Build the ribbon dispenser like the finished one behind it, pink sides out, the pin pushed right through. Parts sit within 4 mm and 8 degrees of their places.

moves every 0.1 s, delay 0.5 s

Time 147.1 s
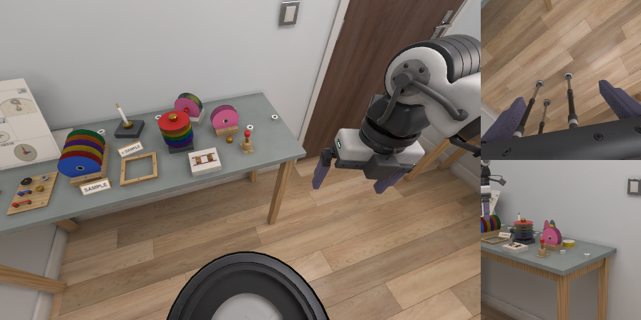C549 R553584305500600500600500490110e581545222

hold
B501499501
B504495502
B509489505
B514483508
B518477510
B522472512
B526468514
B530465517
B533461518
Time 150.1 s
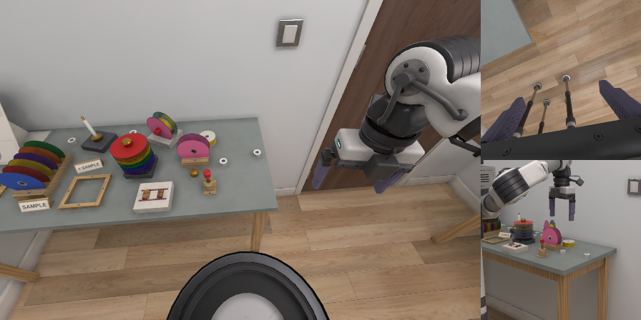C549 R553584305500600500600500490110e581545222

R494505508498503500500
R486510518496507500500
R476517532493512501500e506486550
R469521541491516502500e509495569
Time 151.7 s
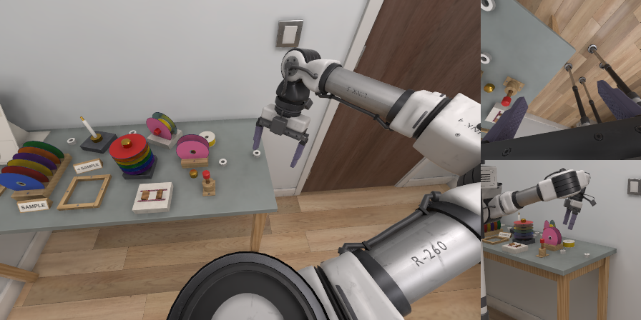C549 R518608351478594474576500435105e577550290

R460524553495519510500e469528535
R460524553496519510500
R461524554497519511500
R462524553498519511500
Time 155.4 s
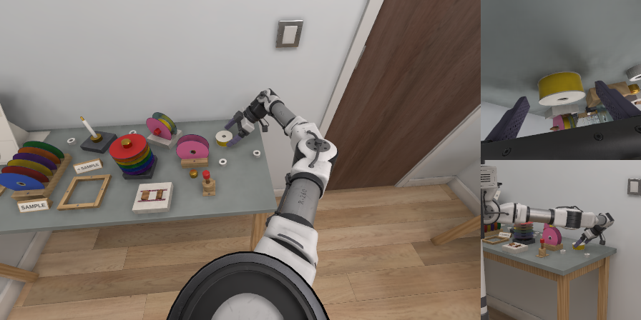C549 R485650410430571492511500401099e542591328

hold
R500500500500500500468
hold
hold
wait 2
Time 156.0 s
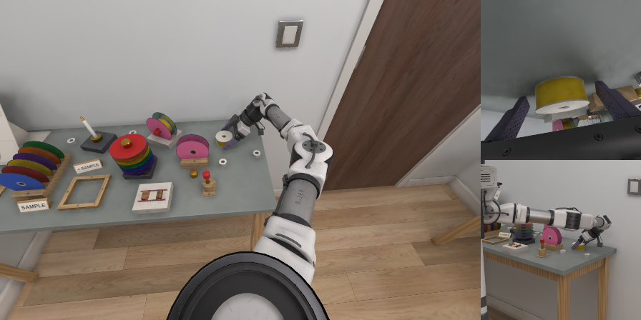C549 R483652410430571492511500401099e541592328

hold
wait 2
R500494500
R499484499501499499500
R497470494501496496500
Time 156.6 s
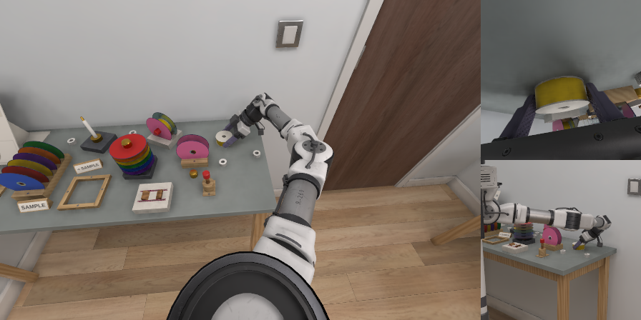C549 R483652410430571492511500401071e541592328

R493459486502490490500
R490451479503484485500
R487448474505480481500
R486448473507479480500
R486448473508479479500e487444500
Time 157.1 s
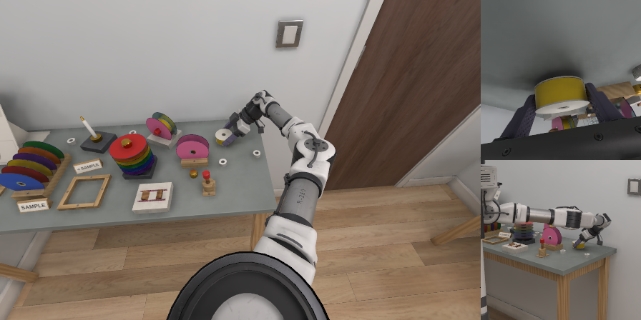C549 R482644409433573491514500401071e543588328

R484452471510477480500e486444496
R480458467513475479500
R476474462515475480500e491461492
R472493459517475481500e494482496
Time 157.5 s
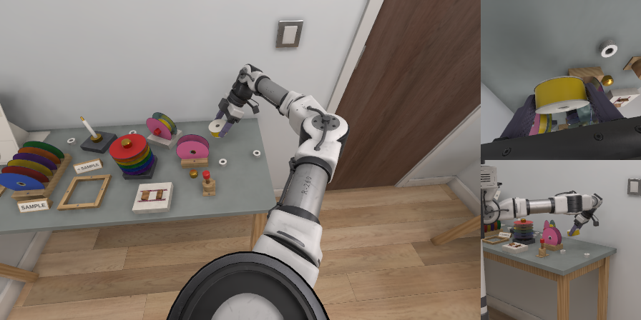C549 R477623399458589482540501408071e542568329

R469510457517476484500e496496500
R468519457518477486500e494506505
R467522458518478488500e489504507
R466524458519478490500e483506509
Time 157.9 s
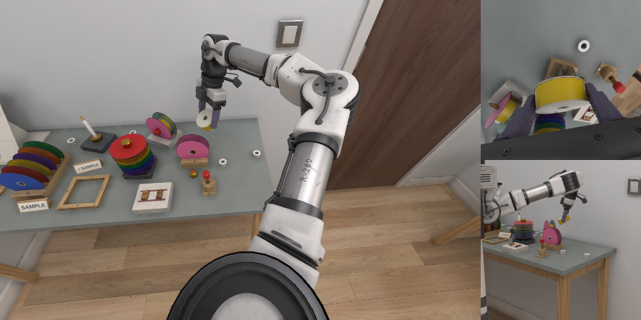C549 R469609387487599490565501424071e537547327

R465523458520479491500e478507511
R465523458520479493500e471504511
R464522458520478494500e463499511
R463522458521478496500e455498510
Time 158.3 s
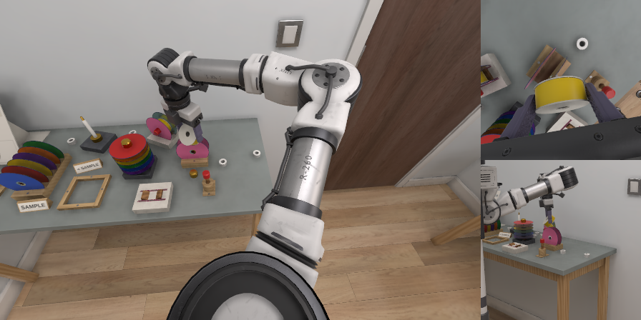C549 R455616368509598518588500453071e534548328

R465520460520479498500e451501509
R468517465518482499500e450503507
R475513472514486500500e458506505
R482510480510490501500
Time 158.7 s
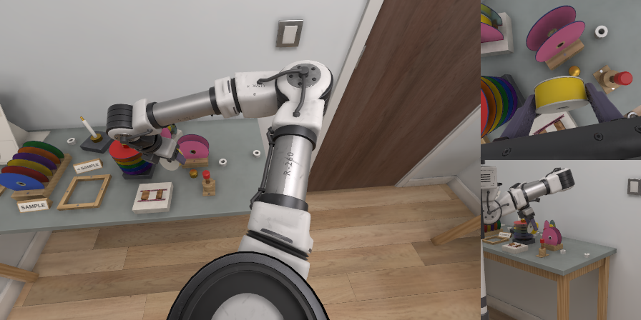C549 R442624354510589544597500477071e523548332

R490505489506494501500
R496502496
hold
hold
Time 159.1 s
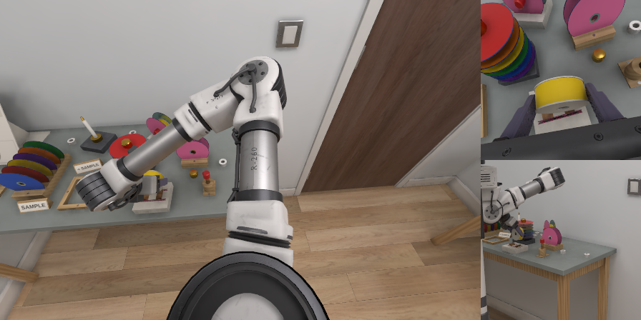C549 R428632338497573568600500505071e504549335

R501506507500501500500
R501512512501501500500
R501515512
R500513507501501500521
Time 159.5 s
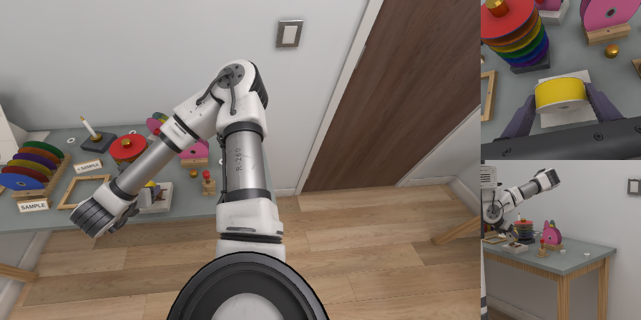C549 R426633336494571570600501508071e499551336

R500508502
hold
hold
R500500500
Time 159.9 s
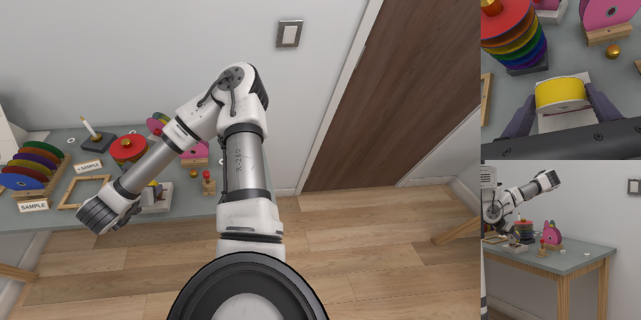C549 R426637340494570571600500507071e499553336

hold
hold
hold
hold
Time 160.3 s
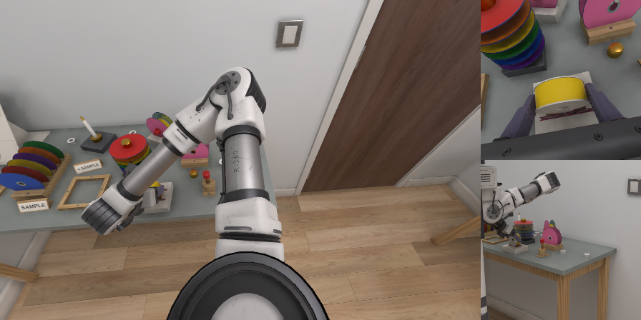C549 R426639340495570571600500506089e498554337

R501490495
R502480490499501500497
R503473489498508500500
R506473491497517500500
R509477498495531500500
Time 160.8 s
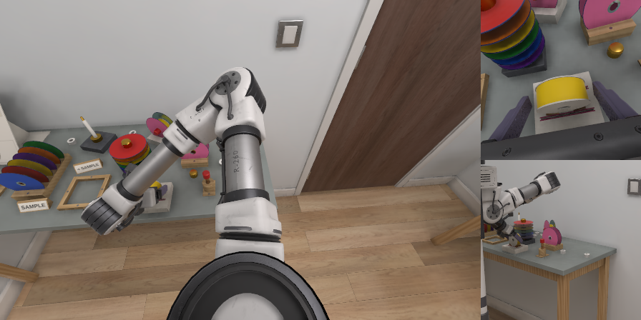C549 R426639340495570571600500506092e498554337

R512482504494541501490
R514488508493548502500e485500499
R515492510493550504495e490497498
R515493510494551505500e496488496
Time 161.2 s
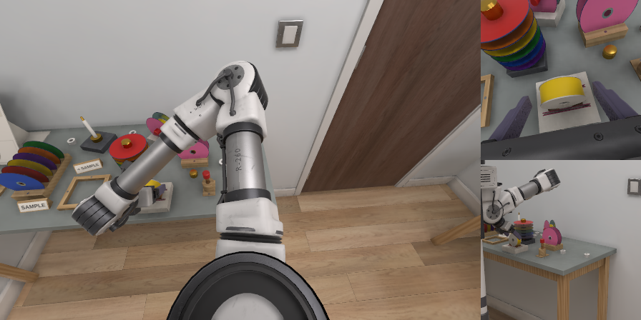C549 R427631337500571570600501500089e498550335

R514495510494550506494e502493498
R513495510496550507500e509501501
R512497511497550508495
R510497512499550509500
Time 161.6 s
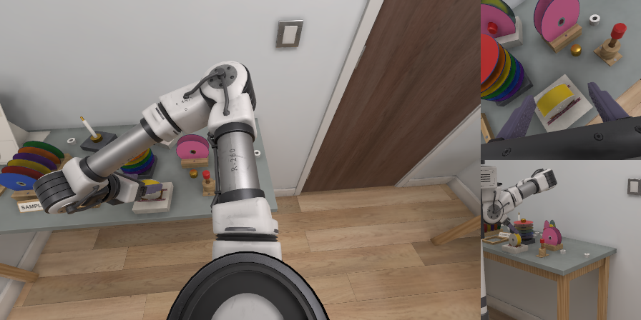C549 R433624339538578549578500438074e493550335

R509497512500550509494
R508497512502550508500
R507497514503550508495
R507497515505550507500
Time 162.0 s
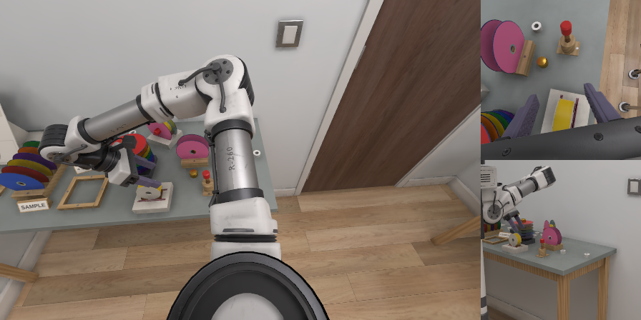C549 R438622342552584515528500404063e496550335

R507497516506550506495
R506497517507550505500
R506496519508550505494
R507496520508550503500
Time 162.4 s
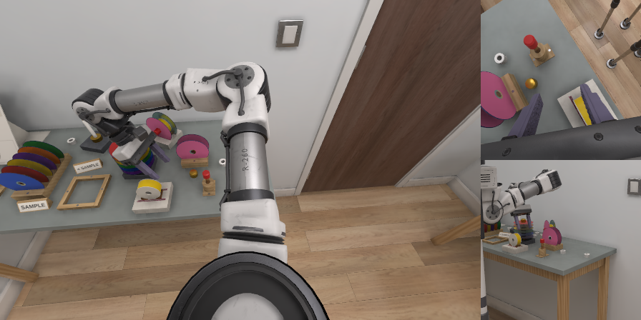C549 R442621347540590482459500409052e506552336

R507496520508550502495
R507497520508550500500e526495491
R508497520509551498494e523497492
R510497521508551497500e519500494
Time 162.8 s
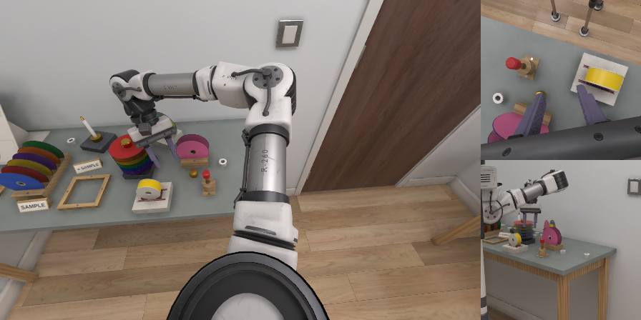C549 R445619355511595471406500465041e518550334

R511496522507550495495e513497494
R511496521506550494500e509502497
R511497520505549493496e503499498
R511497518504545494500e500500500
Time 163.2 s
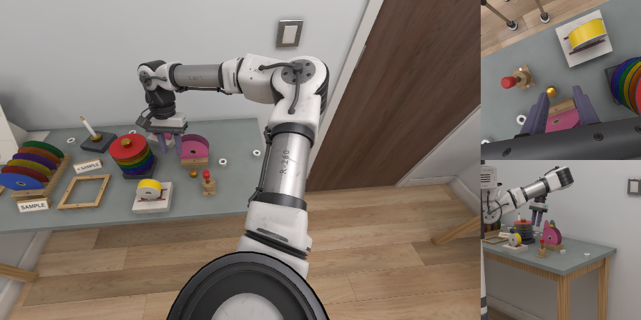C549 R447618362495598480403500526031e529548330

R510497516503539494500e497502502
R507498511502529495500
R504499507501519497500
R502499503500509498500
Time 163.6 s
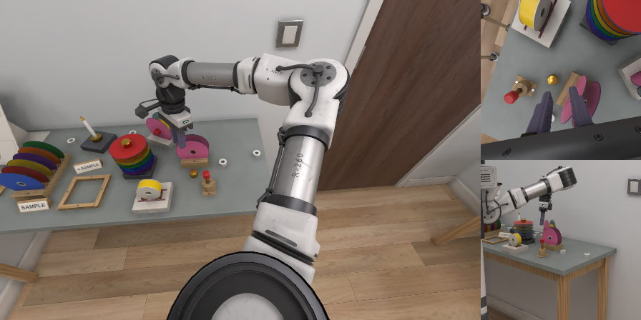C549 R452616372493600495450501587021e533547328

hold
R500500500
hold
hold
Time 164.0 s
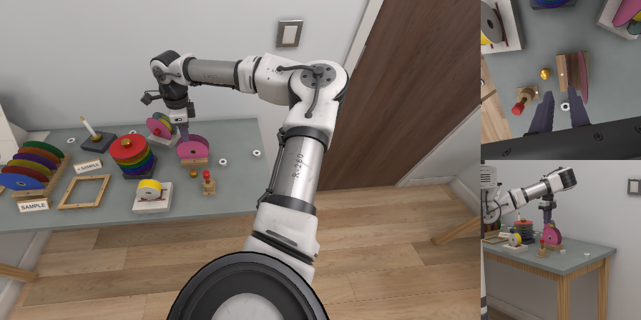C549 R455615376499600500491500600021e531547329

R501508503
R502516506501499500500
R502523507
R502523505
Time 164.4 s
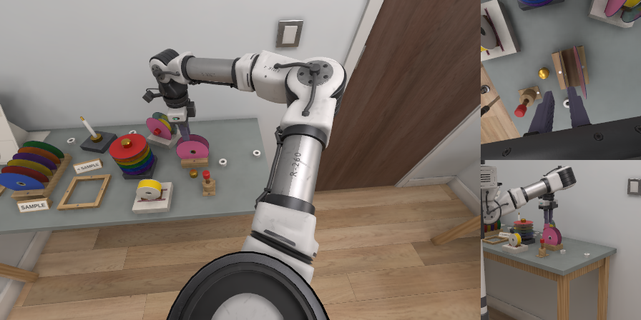C549 R456615377500600500493500600021e531547329

R501521503
R500516501
R500509500
hold
hold
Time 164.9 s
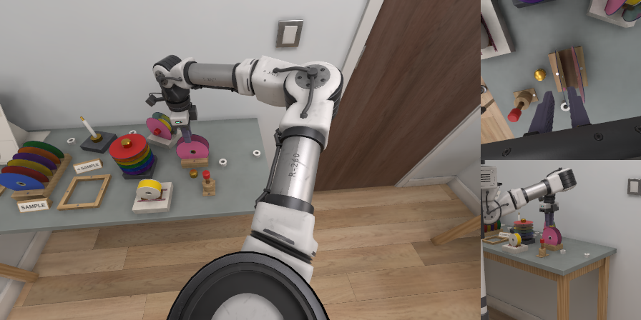C549 R456623379500600500493500600021e531550330

R500500500500500501479
hold
hold
hold
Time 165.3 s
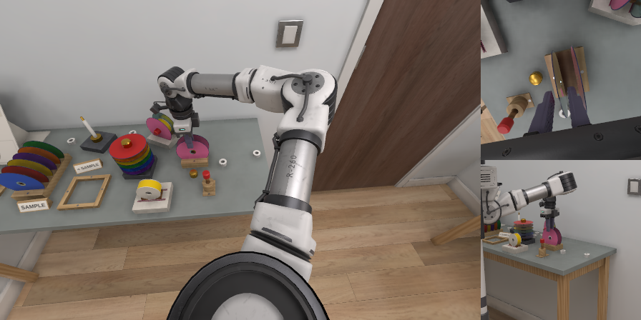C549 R456627379500600501492499600021e530552331

hold
hold
hold
hold
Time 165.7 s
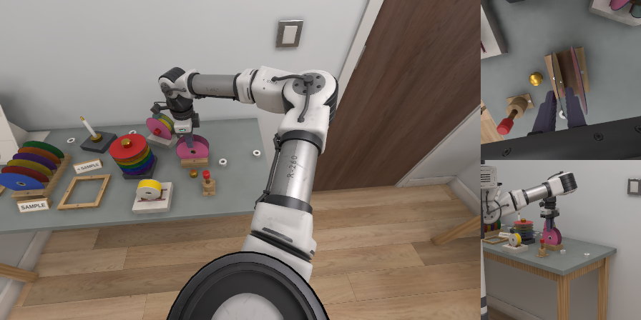C549 R456627379499600501492499600001e531553331

R500491500
R500480500
R500470500
R501464498
R501458492
R501455486e506485492
R501457483e508493494
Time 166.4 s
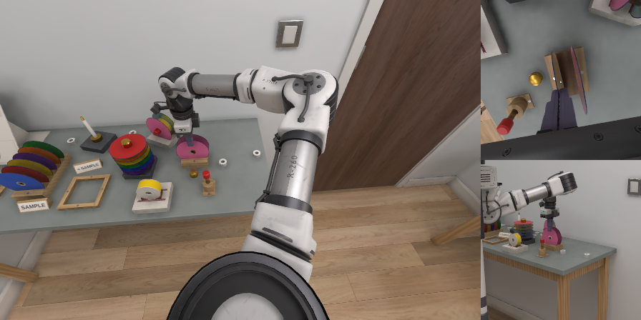C549 R456624379499600501493499600000e531551330

R502463484500500499500e507493494
R502473487e505492494
R501482490e504497497
R500491495e503503500
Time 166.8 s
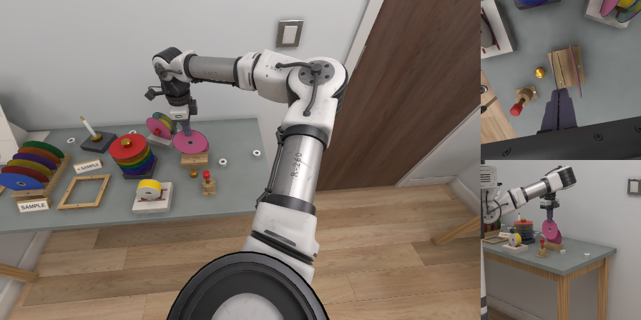C549 R457610377499600501493499600000e532544327

Re501503501
hold
hold
hold
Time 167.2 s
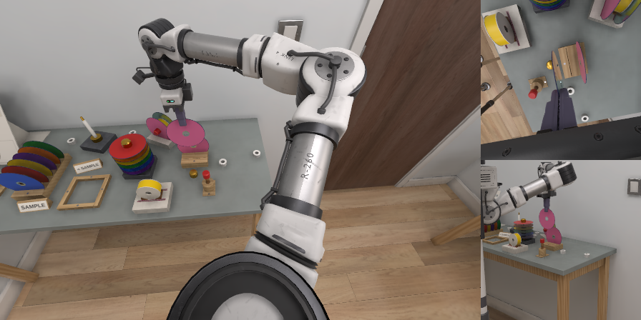C549 R457596371500600501492499600000e535541325

B496501502
B484505507
B468509514
B454513521
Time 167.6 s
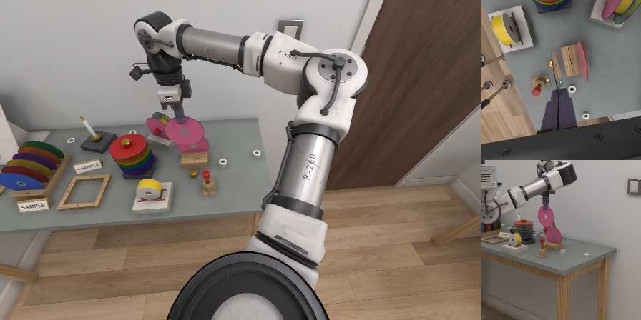C549 R457595370500600501492499600000e535542325

B447515524
B447515524
B454513521
B467509515
B484504508
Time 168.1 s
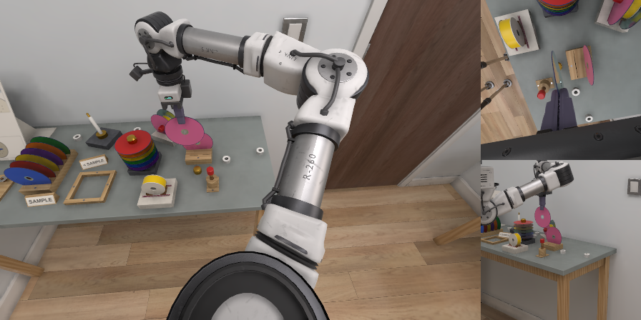C549 R457595370500600501492499600000e535542325

hold
hold
R501501501
hold
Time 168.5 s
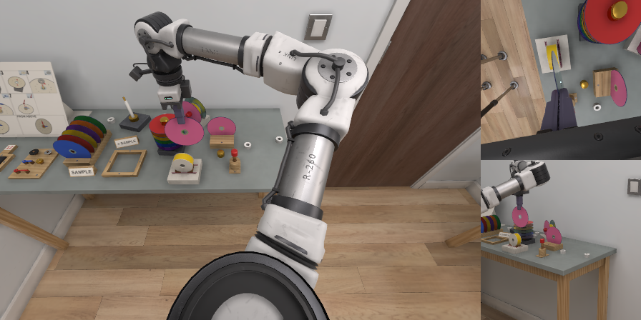C549 R457595371500600501492499600000e535542326

hold
hold
R495507494500501500500
R490515487500503500500
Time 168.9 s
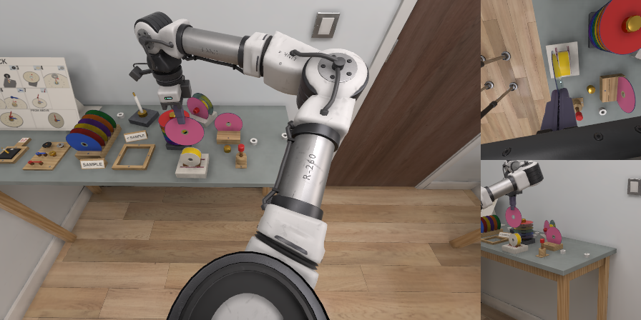C549 R457595370500600501492499600000e535542325

R489529486500505500500
R492540490499506500500
R497544496499505501500
R501540501500504501500
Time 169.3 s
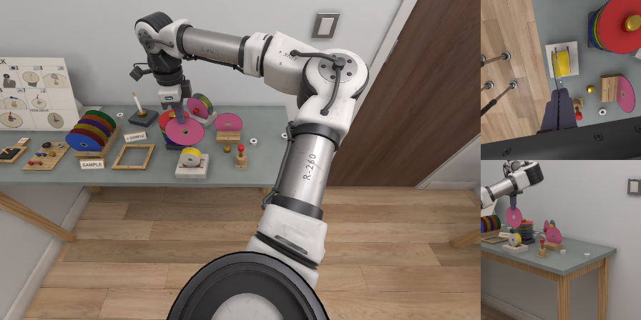C549 R457596370500600501493499600000e535542325

R504530504500503500500
R503521504500502500500
R501510502
R501504501
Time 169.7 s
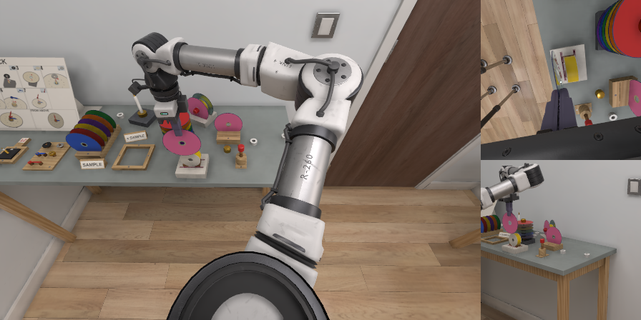C549 R453608366500600500499500600000e534547328

hold
hold
hold
hold
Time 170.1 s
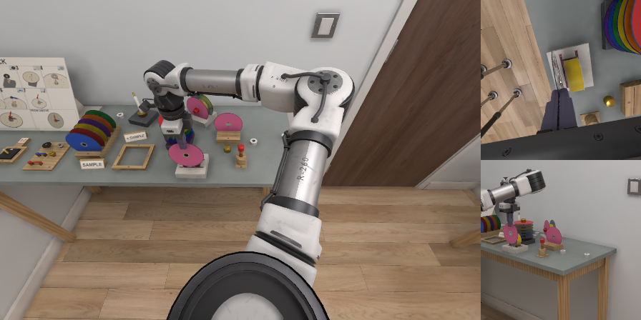C549 R454619367500600500503500600000e535551329

hold
R500501501
R501503503
R502504504500501500500
R501505503
R501505501
R500506500
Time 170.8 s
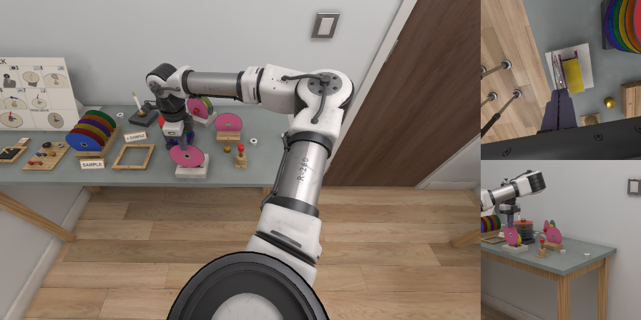C549 R455620367500600500503500600000e535551329

R500506500
R500506500
R500506500
R500506500
